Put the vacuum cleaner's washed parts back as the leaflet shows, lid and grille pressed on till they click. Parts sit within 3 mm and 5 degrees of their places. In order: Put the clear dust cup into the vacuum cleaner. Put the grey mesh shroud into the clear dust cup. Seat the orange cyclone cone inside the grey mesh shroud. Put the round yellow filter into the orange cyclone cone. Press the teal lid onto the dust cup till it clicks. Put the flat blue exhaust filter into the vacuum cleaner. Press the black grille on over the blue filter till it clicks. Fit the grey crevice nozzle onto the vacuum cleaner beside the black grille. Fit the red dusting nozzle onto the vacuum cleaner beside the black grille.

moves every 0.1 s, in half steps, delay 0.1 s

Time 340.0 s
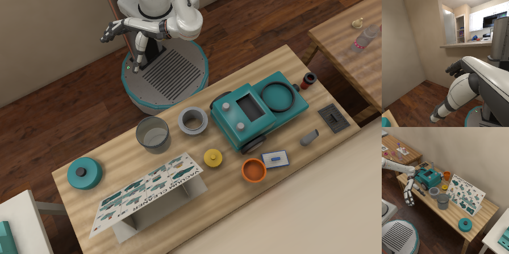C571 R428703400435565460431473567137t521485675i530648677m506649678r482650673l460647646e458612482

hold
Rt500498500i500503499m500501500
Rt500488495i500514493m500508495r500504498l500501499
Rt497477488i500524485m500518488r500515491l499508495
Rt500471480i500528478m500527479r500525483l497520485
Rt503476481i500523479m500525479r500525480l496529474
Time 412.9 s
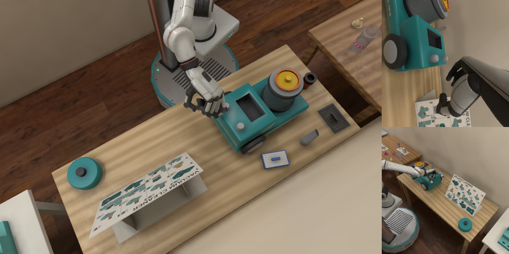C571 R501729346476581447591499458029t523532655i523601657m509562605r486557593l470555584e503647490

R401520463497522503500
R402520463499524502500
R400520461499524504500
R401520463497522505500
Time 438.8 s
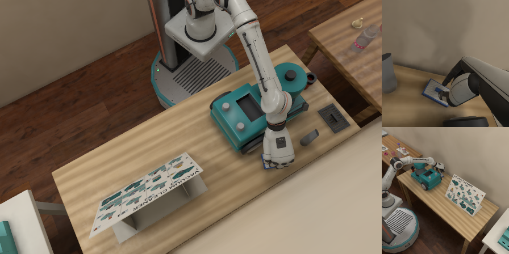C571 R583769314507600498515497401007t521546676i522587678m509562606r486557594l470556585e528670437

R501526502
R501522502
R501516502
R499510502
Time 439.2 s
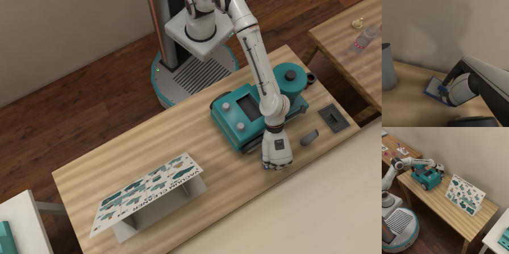C571 R583774314507600498515497401008t521545676i522587678m509562606r486557594l470556585e528672436

Rt500502500i500497500
Rt500504501i500495500
Ri500494500
Rt500505500i500494500
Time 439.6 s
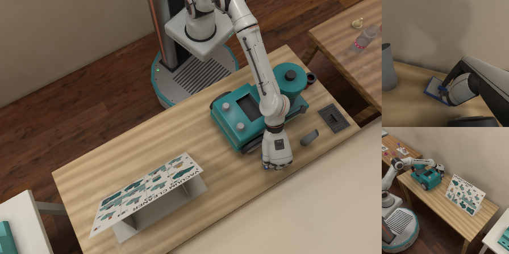C571 R583774314508600498515497401005t521547677i522583678m509562606r486557594l470556585e528672435

Rt500507500i500499500
Rt500508499
Rt500507499
Rt500504498i501494498m500500499r500500499
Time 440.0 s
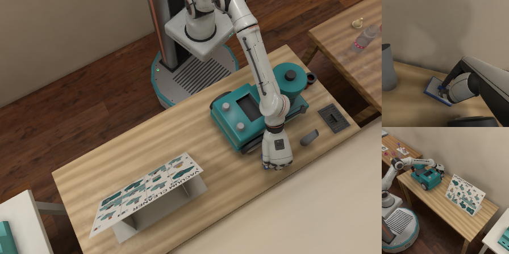C571 R583774314508600498515497401000t521552677i522582679m509562606r486557594l470556585e528672435

Rt501509497i502488497m500500496r500500497l500500497
Rt501514496i503483495m500499495r500500496l501500496
Rt501515496m500500495r500500496
Rm500500495r500500496l501501496
Rt501515495m500500496r500500496
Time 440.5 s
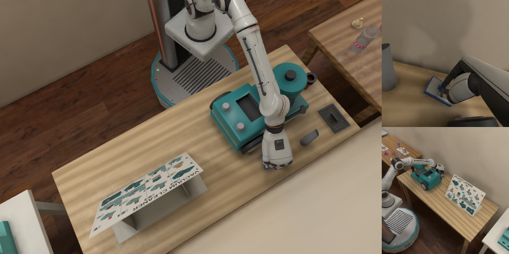C571 R583774314508600498515497401000t522552677i523580679m509561601r486557590l470556581e528672435

Rm500500496r500500496l500501497
Rm500500496r499501496l500501497
R499508502m500500496r499501496l500501497
R499490502m500500496r500501496l500501497
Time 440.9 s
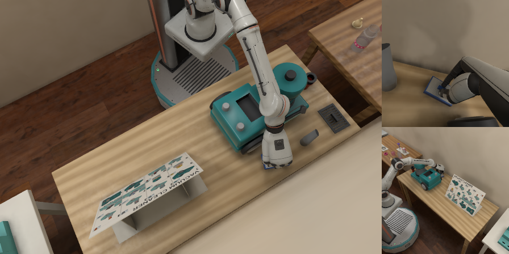C571 R583774314508600498515497401000t522552677i523580679m509562595r486557585l470557577e528672435

R499466502500504500500m500501496r500501497l500501497
R499436502498512501500
R499416502498520501500m500502498r499502498
R501406502500526500500
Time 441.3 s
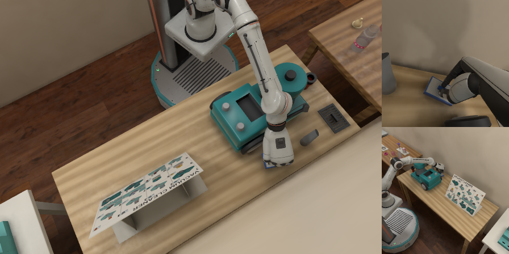C571 R583767314507600497511497401000t521552677i523580679m509563590r486558581l469559573e528670438

R501396502501530502500
R499396504501534502500
R498396509501536502500
R494404516501534502500
